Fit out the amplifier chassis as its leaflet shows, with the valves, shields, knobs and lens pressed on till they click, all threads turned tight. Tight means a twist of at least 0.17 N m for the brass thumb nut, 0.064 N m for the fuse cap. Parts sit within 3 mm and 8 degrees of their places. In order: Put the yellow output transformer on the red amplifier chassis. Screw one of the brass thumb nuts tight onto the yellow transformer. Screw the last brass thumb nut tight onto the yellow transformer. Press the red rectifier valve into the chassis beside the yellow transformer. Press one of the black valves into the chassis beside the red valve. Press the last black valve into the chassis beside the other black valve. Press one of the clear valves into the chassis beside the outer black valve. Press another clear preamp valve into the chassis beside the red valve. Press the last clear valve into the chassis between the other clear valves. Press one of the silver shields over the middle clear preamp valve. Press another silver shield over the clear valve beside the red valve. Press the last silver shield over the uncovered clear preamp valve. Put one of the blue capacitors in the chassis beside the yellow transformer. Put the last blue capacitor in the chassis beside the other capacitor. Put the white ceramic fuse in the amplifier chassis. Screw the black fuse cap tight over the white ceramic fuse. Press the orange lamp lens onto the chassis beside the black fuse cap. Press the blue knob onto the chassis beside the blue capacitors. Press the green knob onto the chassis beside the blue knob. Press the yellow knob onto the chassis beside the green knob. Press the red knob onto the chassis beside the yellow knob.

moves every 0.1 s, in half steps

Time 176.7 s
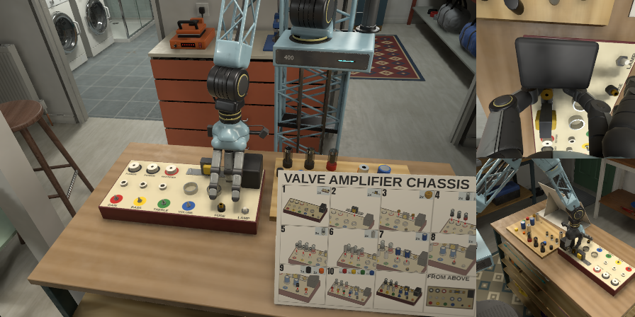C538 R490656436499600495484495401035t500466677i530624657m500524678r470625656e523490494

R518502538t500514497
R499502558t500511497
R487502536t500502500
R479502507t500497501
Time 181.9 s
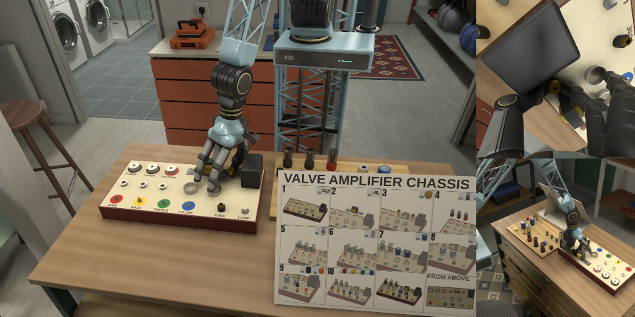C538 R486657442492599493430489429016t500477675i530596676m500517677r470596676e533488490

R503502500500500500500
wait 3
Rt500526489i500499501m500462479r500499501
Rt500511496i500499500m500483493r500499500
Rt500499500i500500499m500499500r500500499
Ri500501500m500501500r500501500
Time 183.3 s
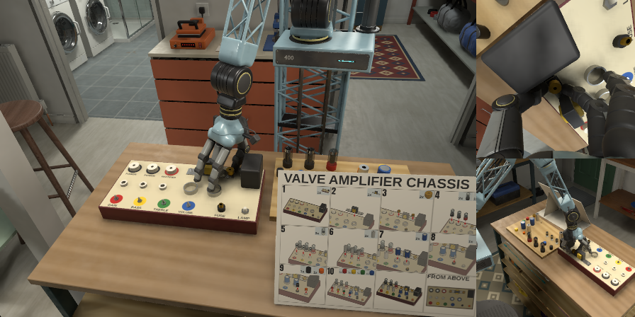C538 R486657442492599492431489429023t500474675i530596676m500520677r470596676e533488490

R505500494500474500500
R504500495498466499500t500501500
R502502497498464499500
R500502500500464500500
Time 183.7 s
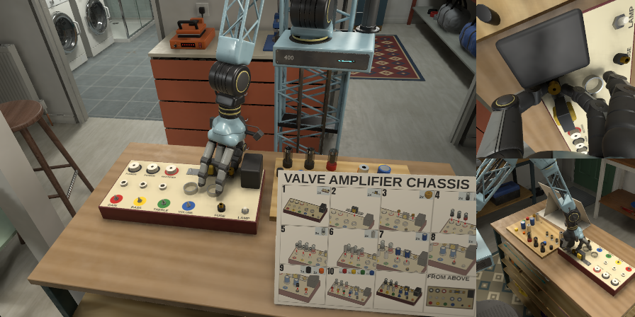C538 R486656441495599490450489414023t500473675i530596676m500520677r470596676e528488494

R500502500500462500500
R501502498500462500500
R501504498500464500500t500502499
R503504500500464500500
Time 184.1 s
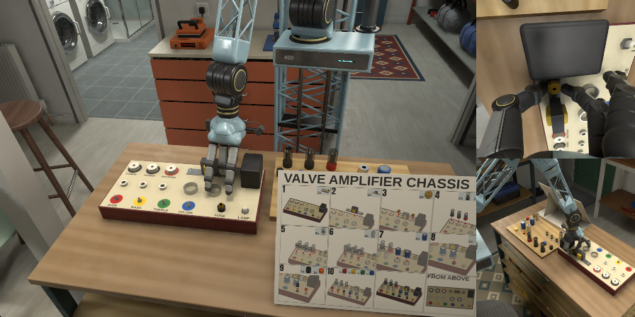C538 R486656441497599489476488404023t500474675i530596676m500520677r470596676e522487497

R503504500500466500500
R501502498500476500500
hold
hold
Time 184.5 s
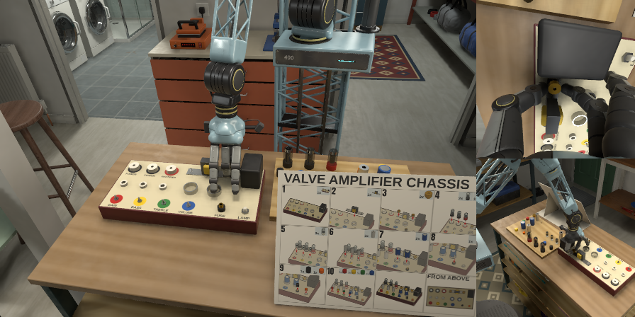C538 R486656441499599488490488401022t500475674i530596676m500520677r470596676e517488500

Rt500497501i500524486m500502501r500524485
Ri500529481m500498501r500529481
hold
R503502500m500496501
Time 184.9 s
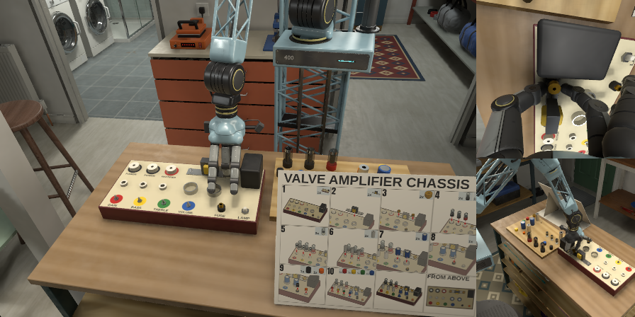C538 R486656441499599488490488401023t500472675i530623659m500519678r470623658e517488500

Rt500502500m500496499r500502498
Rt500515495i500496503m500478490r500496504
Rt500527489i500493506m500462478r500493506
Rt500529486i500492506m500456472r500492506
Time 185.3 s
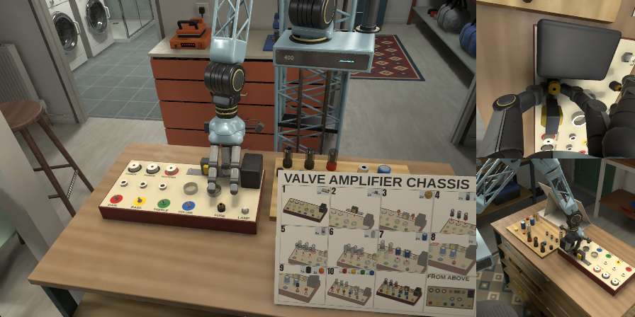C538 R486656441499599488490488401016t500477674i530619661m500516677r470619662e517488500

Rt500528487i500492506m500457473r500492506
R503500500500510500500t500528487i500492506m500456473r500492506
R503500500500522500500i500492505r500492505
R503500500500530500500i500492505r500492505
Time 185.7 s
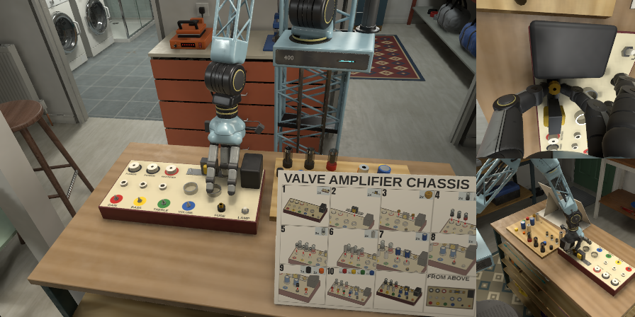C538 R486656441498599488479488403016t500477674i530609669m500516677r470609669e519488499

R503500500500532500500i500492505r500492505
R503500500500530500500i500492505r500492505
R503500500500530500500i500492504r500492504
R501500498500530500500i500493503
